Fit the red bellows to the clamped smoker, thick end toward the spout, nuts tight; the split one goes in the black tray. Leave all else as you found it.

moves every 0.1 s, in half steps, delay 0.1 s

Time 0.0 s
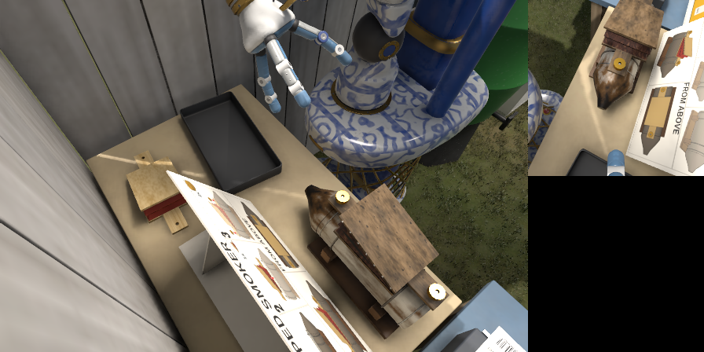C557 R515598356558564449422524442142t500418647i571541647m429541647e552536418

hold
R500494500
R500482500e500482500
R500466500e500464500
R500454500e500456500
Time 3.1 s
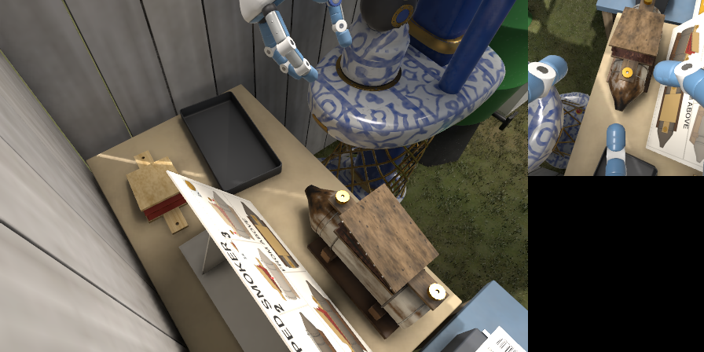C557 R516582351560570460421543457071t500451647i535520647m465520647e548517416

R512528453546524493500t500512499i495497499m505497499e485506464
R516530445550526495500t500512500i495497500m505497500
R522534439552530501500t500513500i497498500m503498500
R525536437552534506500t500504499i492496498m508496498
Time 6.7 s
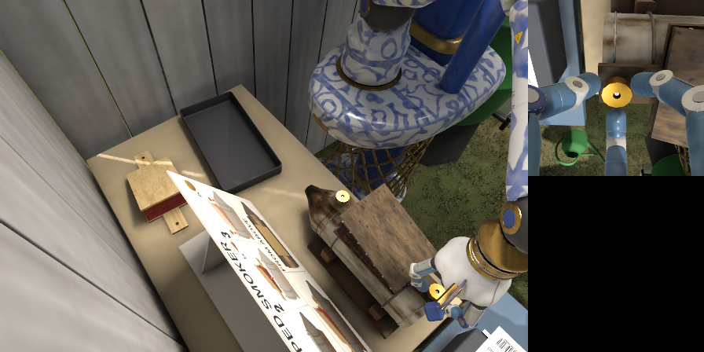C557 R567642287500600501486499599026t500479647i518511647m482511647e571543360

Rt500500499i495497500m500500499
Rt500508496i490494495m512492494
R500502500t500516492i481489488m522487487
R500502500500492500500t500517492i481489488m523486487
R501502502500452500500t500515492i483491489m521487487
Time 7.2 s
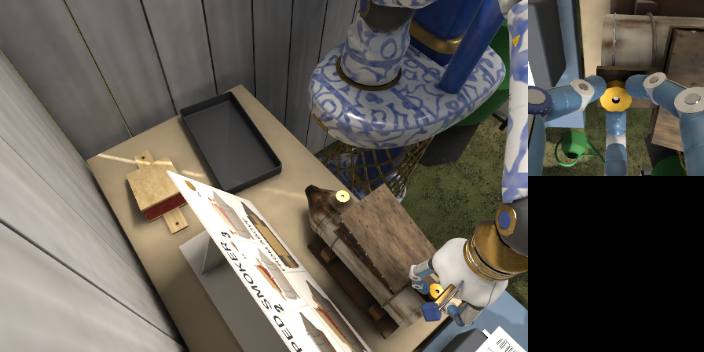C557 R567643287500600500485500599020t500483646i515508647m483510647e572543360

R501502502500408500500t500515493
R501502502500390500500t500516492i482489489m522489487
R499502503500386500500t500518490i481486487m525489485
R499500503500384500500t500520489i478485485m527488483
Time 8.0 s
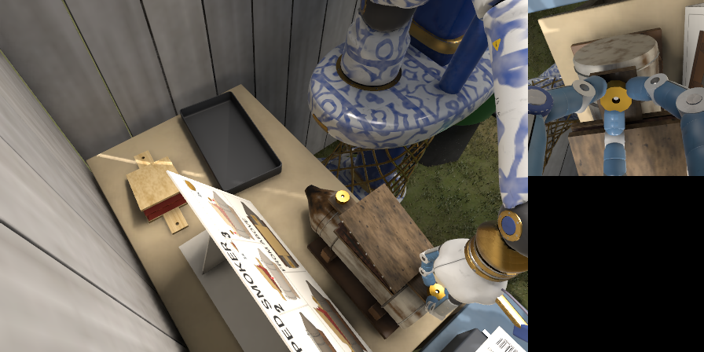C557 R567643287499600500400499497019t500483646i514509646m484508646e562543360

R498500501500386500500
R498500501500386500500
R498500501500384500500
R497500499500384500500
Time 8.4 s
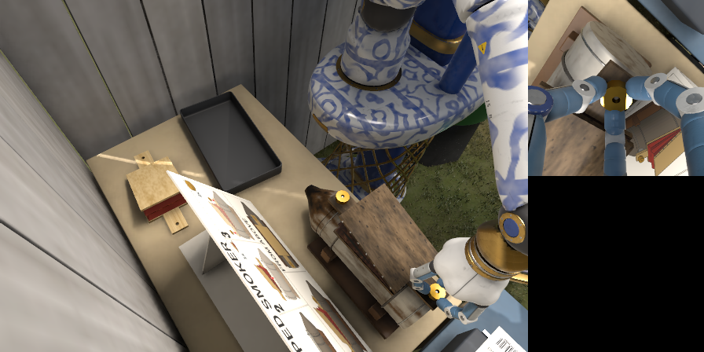C557 R568643287499600500438500421019t500483646i515509646m484508646e556544360

R497500499500386500500
R497500499500386500500
R497500499500386500500
R497500499500386500500i477484483e463514496
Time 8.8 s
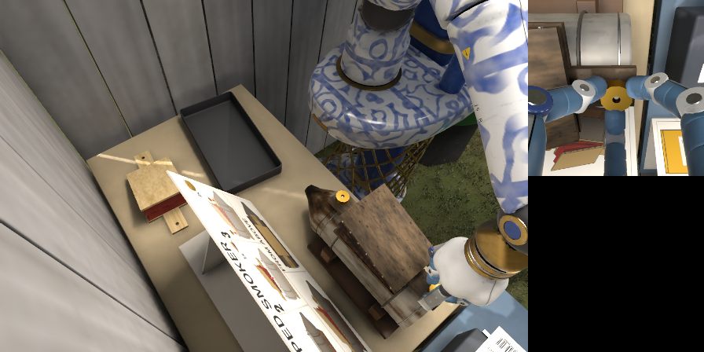C557 R567643287500600500521500402019t500483646i515509646m484508646e549545359

R499500498500386500500
R499500498500386500500
R500500500500384500500
R500500500500384500500
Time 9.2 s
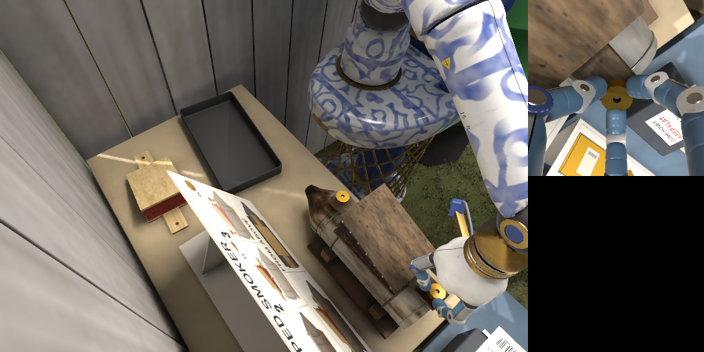C557 R567643287500600500588500453019t500483646i516509646m485509646e542548358

R498500501500386500500
R498500501500386500500
R498500501500386500500
R500500500498386501500
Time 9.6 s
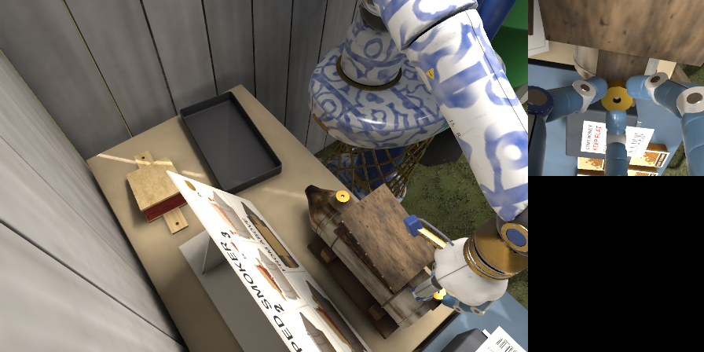C557 R567643287500600500592500539019t500484646i515509646m484509646e537552358

R498500501498386501500e473524496
R498500501500386500500
R498500501500386500500
R498498501500384500500
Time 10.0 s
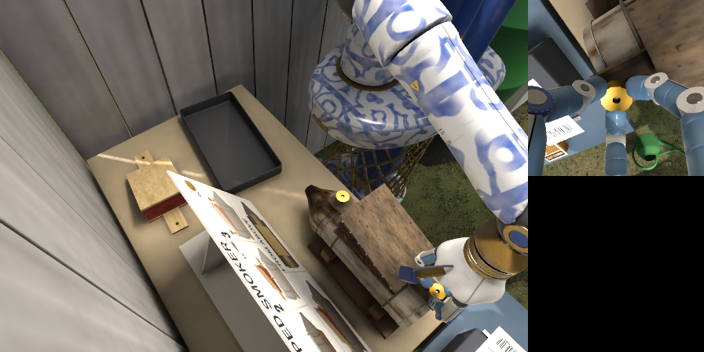C557 R567643287500600500530500595019t500483646i515509646m484509646e531557357

R498500501501392502500t500516492i482487489m521490488
R498500501500434500500t500506498i494495497m508497497
R498500501500486500500t500499500i501500500m500501500
R498500501500546500500i501501500m499501500
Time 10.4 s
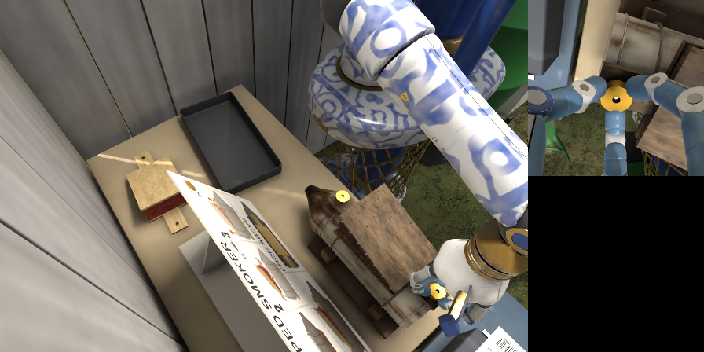C557 R568643287500600500459500591020t500483646i515509646m484509647e528561356

R498500501500594500500t500499499i502501500m499501500e512484504
R498500501500614500500t500499499m499501499
R501500502500616500500t500495499i504503500m496502499
R503500501500616500500t500494500m496502499
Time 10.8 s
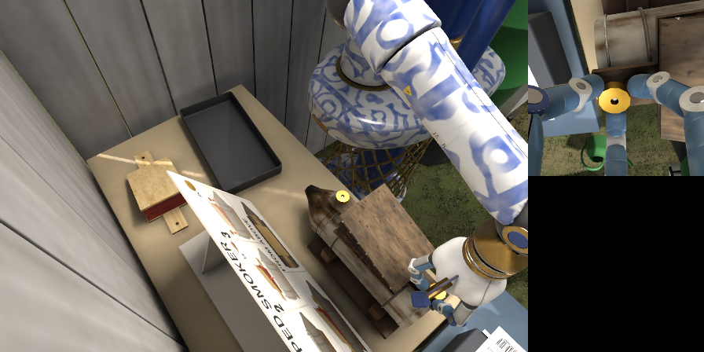C557 R567643287500600500515500599025t500480646i517510646m481511647e530558357

R500498500500616500500i504502501
R500498500500616500500m499501500
R500498500500614500500i502500500
R500498500500614500500e520486501
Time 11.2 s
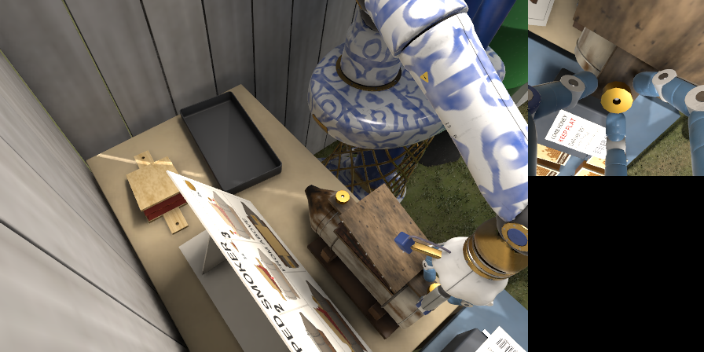C557 R567643287500600500586500551034t500474646i521512647m478513646e536552358

R500500500499616498500
R500500500499616498500
R500500500502614499500
R500498500502614499500
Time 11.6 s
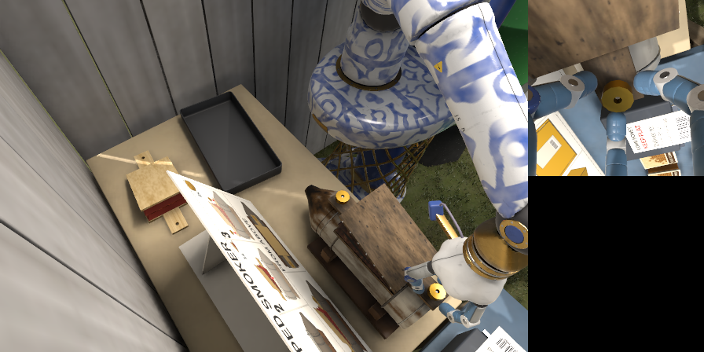C557 R567643287500600500594500466035t500474646i522512646m478513646e541549359

R500500500500616500500
R501498502500614500500
R501500502500614500500
R500500500500616500500
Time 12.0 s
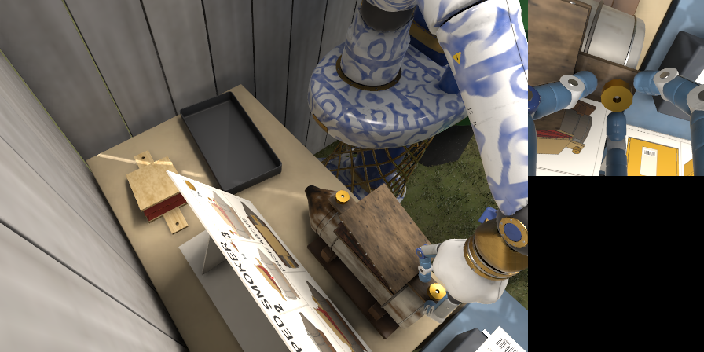C557 R567643287500600500534500406035t500474646i522512646m478513646e548546359

R500500500500616500500
R500498500499614498500
R500498500499614498500
R498500501500614500500
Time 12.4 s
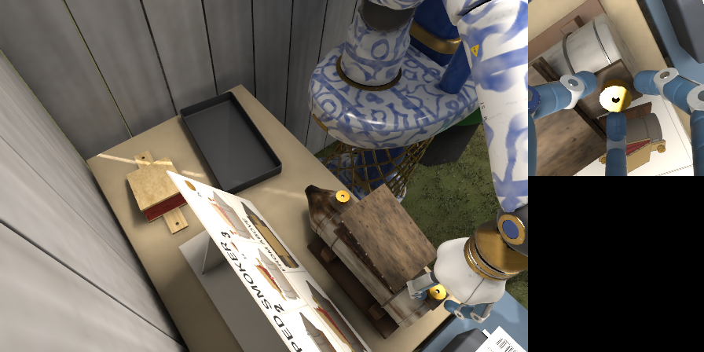C557 R567643287500600500449500414035t500474646i522512646m478513646e554544360

R500500500500616500500
R500500500500616500500
R498498501500614500500
R500498500500614500500
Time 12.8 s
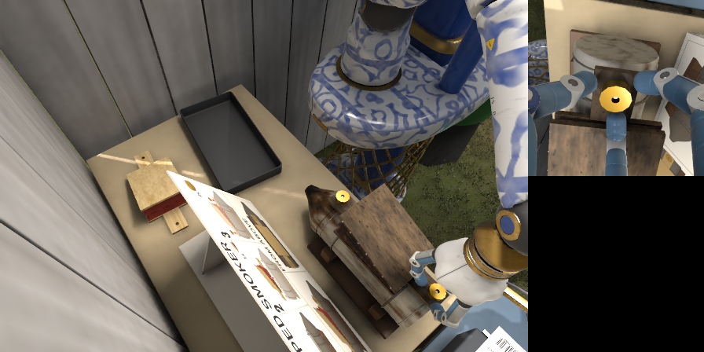C557 R567643287500600500401500485035t500474646i522512646m478513646e561543360

R500500500500614500500
R500500500502614499500
R501500502502616499500t500502500i498499500m501499500e522502500
R501500502500616500500t500508500i493497500m506496500
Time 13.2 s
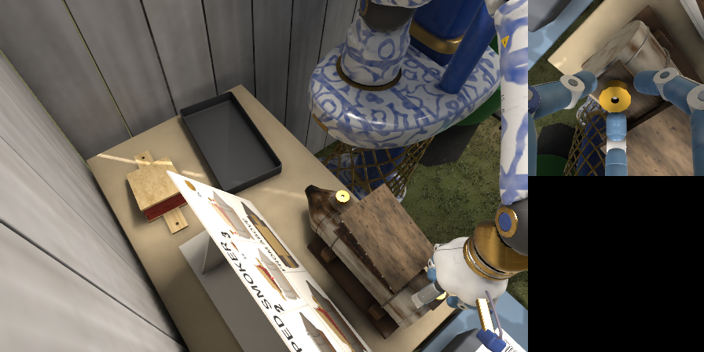C557 R567643287500600500425500566035t500474646i522512646m478513646e567543360

R500500500500606500500t500507500i495498500m505497500
R500500500500566500500t500505498i493496497m507496497
Rt500511495i484491492m516491492
Rt500518490i476486485m523486485
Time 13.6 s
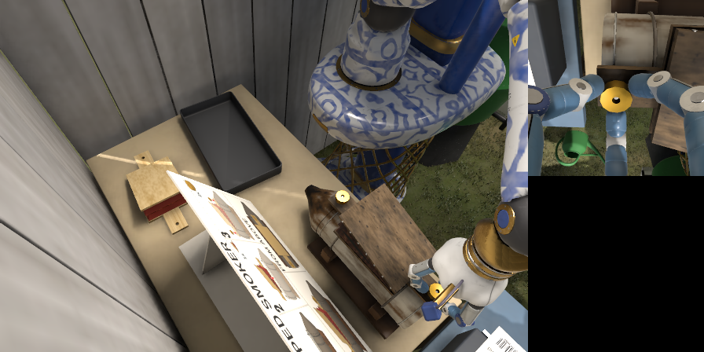C557 R567643287500600500488500599024t500481646i517510646m483510646e572543360

Rt500519490i476487485m523486485
hold
R500498500500500500500t500517491i478487486
R500498500500474500500
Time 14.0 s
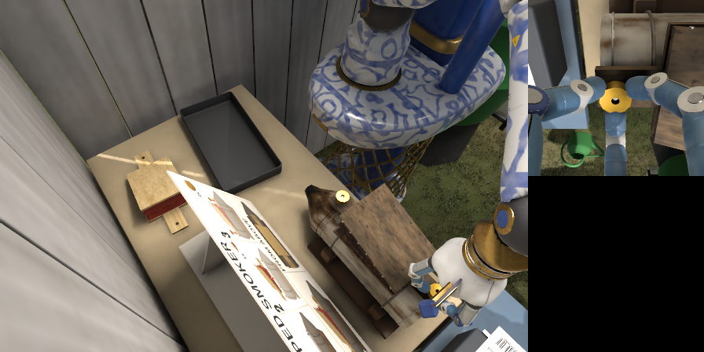C557 R567643287500600500489500599019t500482645i515509645m484509645e572543360

R500496500500428500500
R500496500498396501500
R500496500498384501500
R500496500500384500500
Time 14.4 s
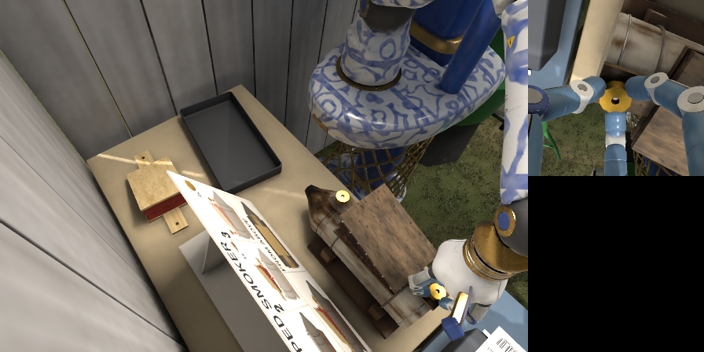C557 R567643287500600500446500584019t500482645i515509645m484509645e569543360

R500496500500384500500
R500496500499384498500
R498496501499386498500
R498496501498386501500
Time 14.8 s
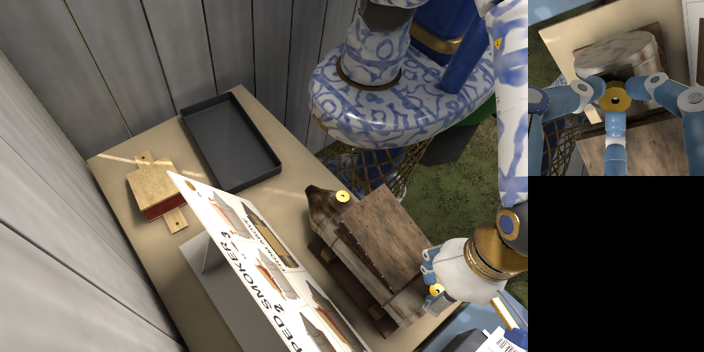C557 R567643287500600500401500511019t500482645i515509645m484509645e562543360

R498496501498384501500
R498496501500384500500
R498496501500386500500
R498496501500386500500
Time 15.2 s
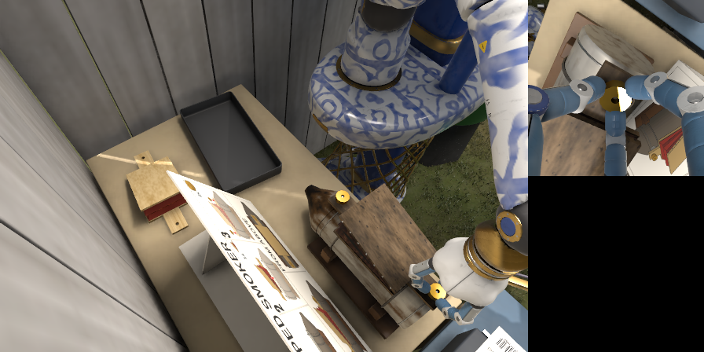C557 R567643287500600500429500430019t500482645i515508645m485509645e556543360

R498496501500384500500
R498496501500384500500
R498496501498386501500
R498496501498386501500
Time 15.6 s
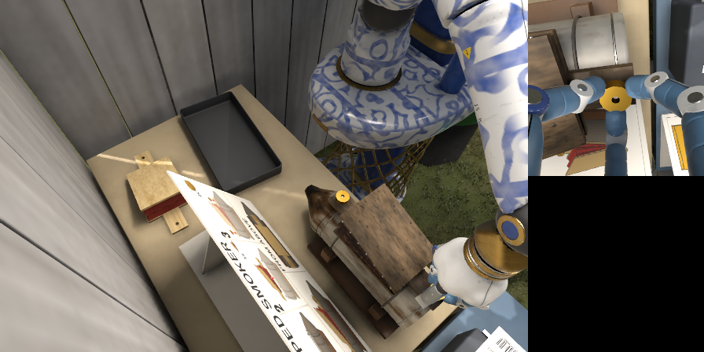C557 R567643287500600500509500400019t500482645i515508645m485509645e550545359

R498496501500384500500
R498496501501384502500
R498496501500384500500
R498496501500384500500
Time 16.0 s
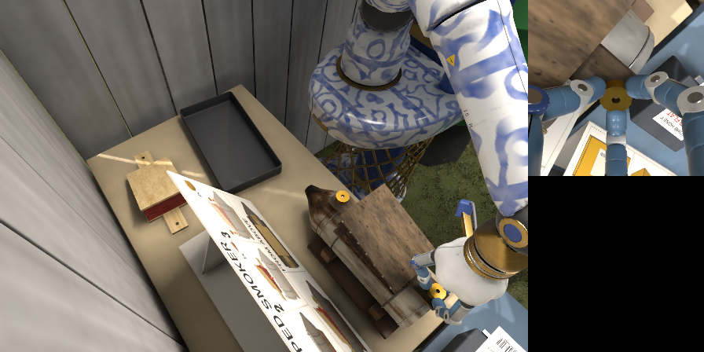C557 R567643287500600500582500443019t500482645i516508645m485509645e544547359

R498496501498386501500
R498496501498386501500
R498496501500384500500
R498496501500384500500
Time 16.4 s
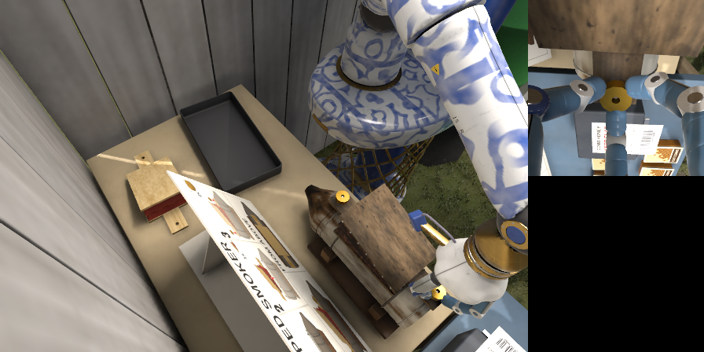C557 R567643287500600500596500527019t500482645i515509645m485509645e538550358

R498496501498386501500e471522496
R498496501498386501500
R498496501498384501500
R498496501500384500500
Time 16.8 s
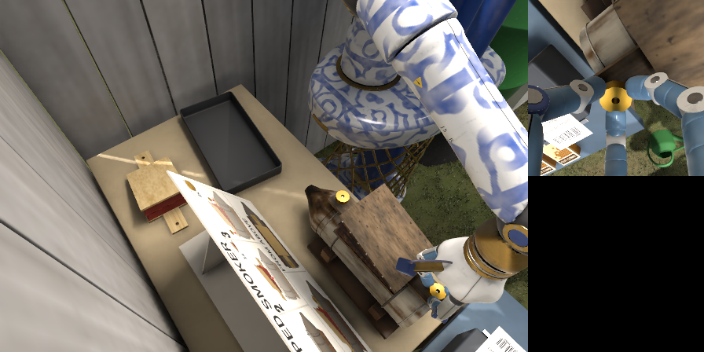C557 R567643287500600500540500592019t500482645i515509645m484509645e532555357

R500496500500384500500
R500496500500412500500t500509496i488493494m512493494
R498496501500458500500t500499500i500499500m501500500
R498496501500516500500i501500500m500501500
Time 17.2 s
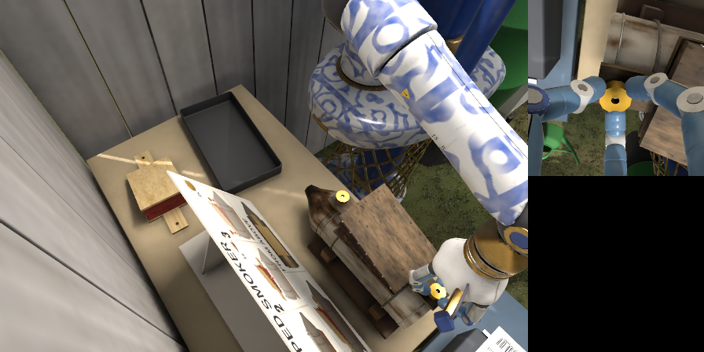C557 R567643287500600500462500593020t500482645i515509645m484509645e528560356

R500496500500572500500t500499500i502501500m500501500
R501498502500606500500t500499499m499501499e515482504
R501500502500616500500t500498500i502502500
R500500500500616500500m498500499
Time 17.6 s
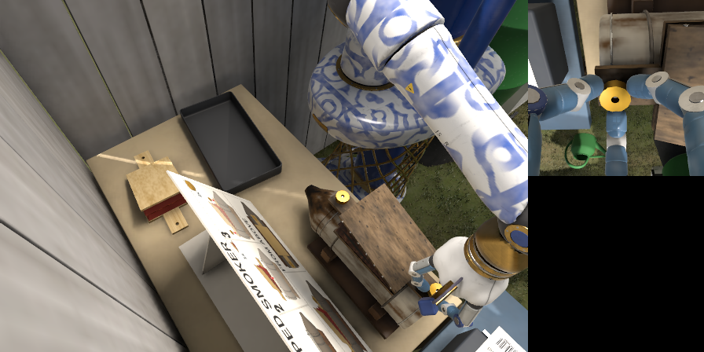C557 R567642287500600500504500600025t500480645i517509646m482511646e530557357

R500498500500614500500t500499500
R501500502499614498500
R500500500499616498500t500499500i503501500
R500498500502616499500t500498501i503502501m499501501
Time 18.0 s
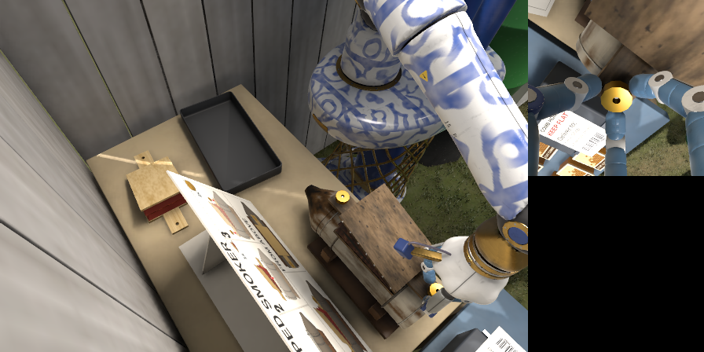C557 R567642287500600500579500561028t500478645i518511646m480511645e535552358

R502498499502614499500t500497501
R500500500500614500500i502501500m498501501
R500498500500616500500t500498501i502501500m499501501
R500498500502616499500
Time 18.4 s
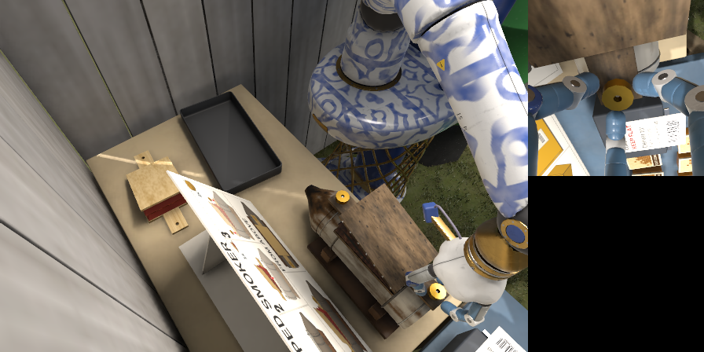C557 R567642287500600500597500477032t500476646i521512646m479512646e542548359

R500500500502614499500
R499500503500614500500e521490503
R501498502500616500500
R500500500499616498500
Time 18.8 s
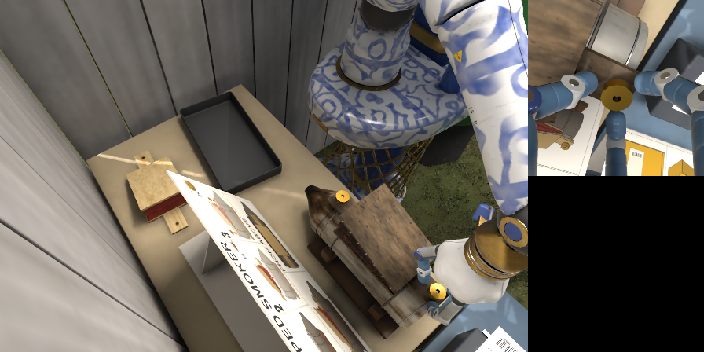C557 R567642287500600500544500410035t500475647i522513646m478513647e548546359

R500500500500614500500
R500498500502614499500
R500498500499616498500
R500500500500616500500
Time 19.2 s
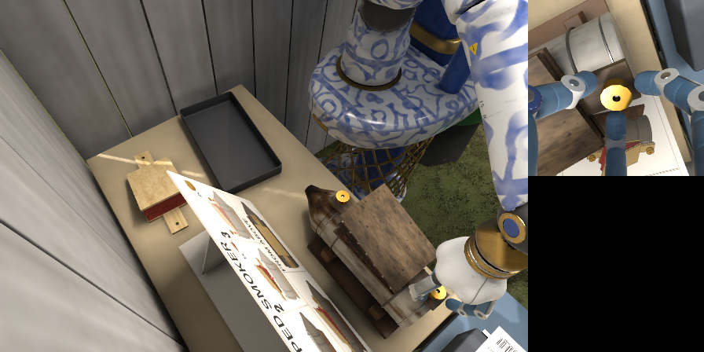C557 R567642287500600500459500409035t500475647i522513646m478513647e554544360

R501500502502614499500
R500500500500614500500
R498500501500616500500
R500498500500616500500
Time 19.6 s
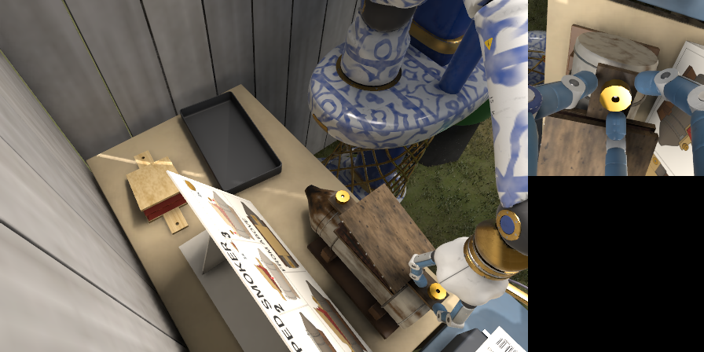C557 R567642287500600500403500474035t500475647i522513646m478513647e560543360

R500498500500614500500
R500500500500614500500
R500500500502614499500
R500500500502614499500t500506500i496497500m505497500
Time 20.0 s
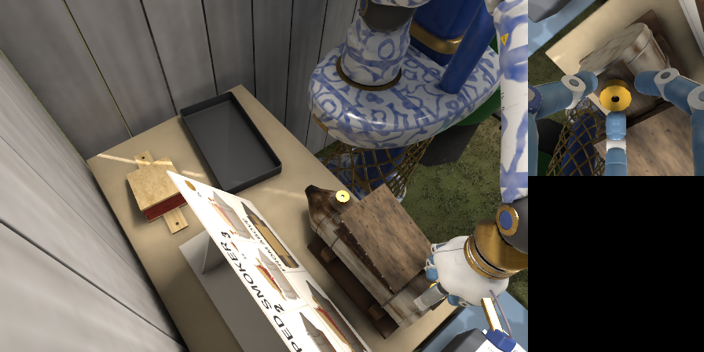C557 R567642287500600500419500558035t500475647i522513646m478513647e567542361

R500500500500616500500t500511500i491495500m509495500
R499500503500590500500t500504499i496498499m505497498
R501500502500542500500t500510495i487493494m514492493
Rt500517491i480489488m521487487
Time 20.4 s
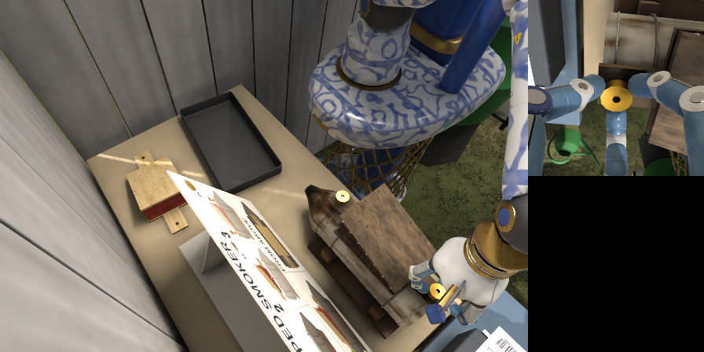C557 R567642287500600499485501599023t500481647i517510647m483510647e573543361

Rt500516492i482490490m518489489
Rt500514494i484491492m516489491
Ri484491491
Rt500514493i483490490m517489490
R498496501m517488489
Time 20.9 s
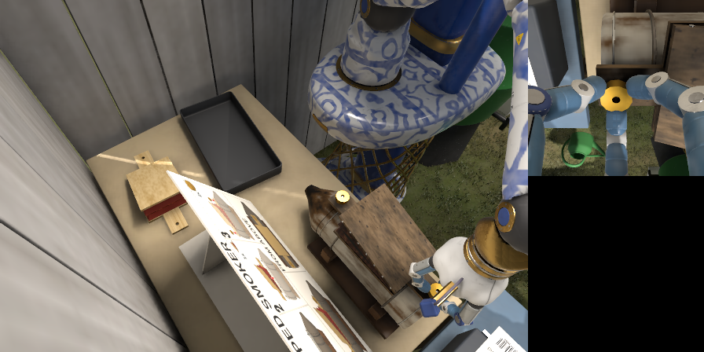C557 R567642287500600500489500599020t500482646i516509645m485509646e573543361

Rt500515493i482490490m518488489
Rt500515492i482489489
Rt500518490i480488487m521486486
Rt500520489i478487485m523485484
R498496501500492500500
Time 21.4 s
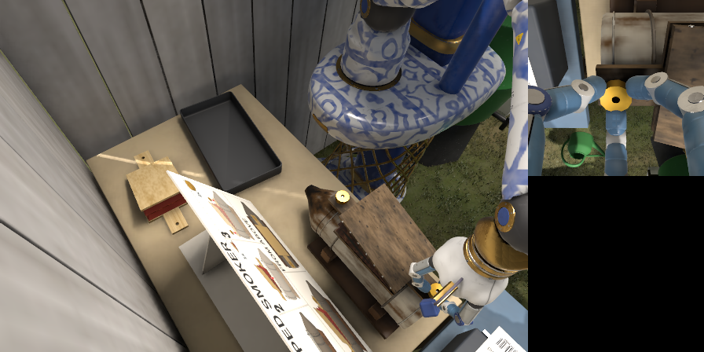C557 R567642287500600500489500599019t500482646i515509645m485509646e573543361

R500496500500452500500
R500498500501408502500
R500496500500388500500
R500496500500386500500t500519490i480485486m524487484
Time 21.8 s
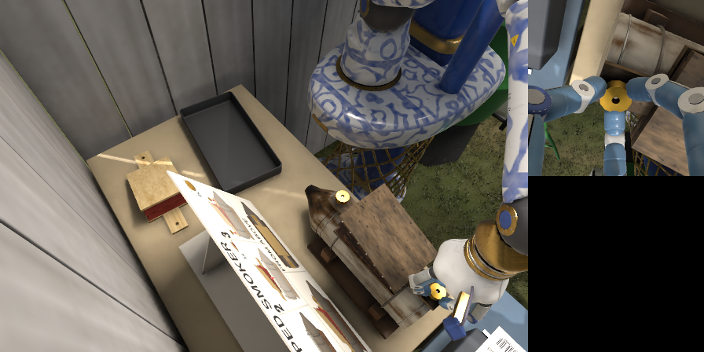C557 R567643287500600500445500584019t500483646i514510645m484508646e571543360

R498496501498386501500
R498496501498386501500
R498496501500384500500
R498496501500384500500
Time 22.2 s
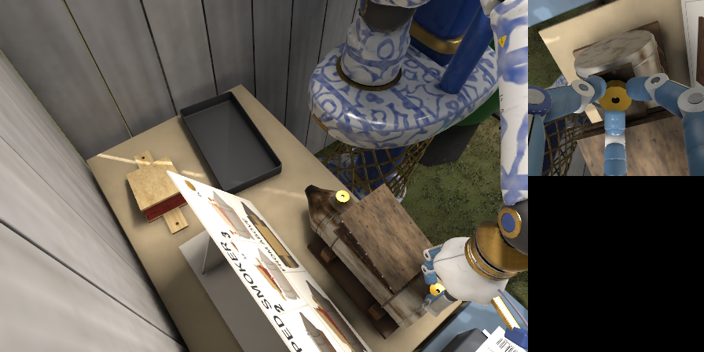C557 R567642287499600500401499512019t500482646i515509645m484508646e565543360

R498496501500386500500
R498496501500386500500
R498496501500384500500
R498496501500384500500
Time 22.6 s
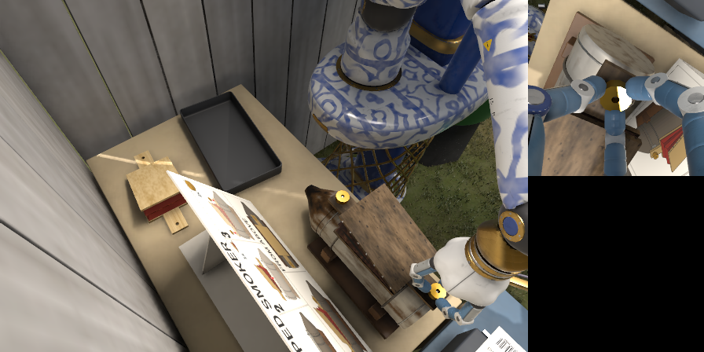C557 R567642287500600500428500431019t500482646i515509645m484508645e559543360

R498496501500386500500
R498496501500386500500
R498496501500384500500
R498496501500384500500i479485486
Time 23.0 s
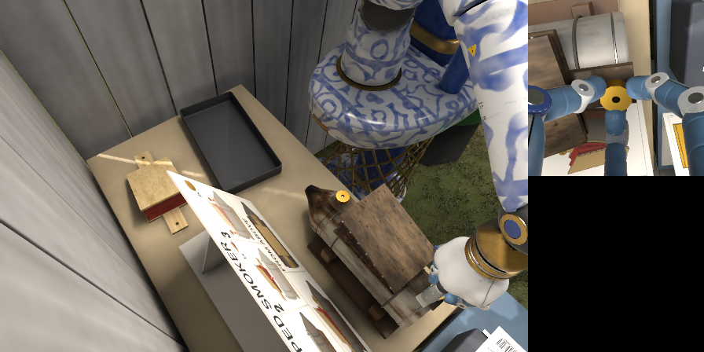C557 R567642287500600500508500400019t500483646i515509645m485508645e552544360

R498496501500386500500
R498496501500386500500
R498496501500384500500
R498496501500384500500
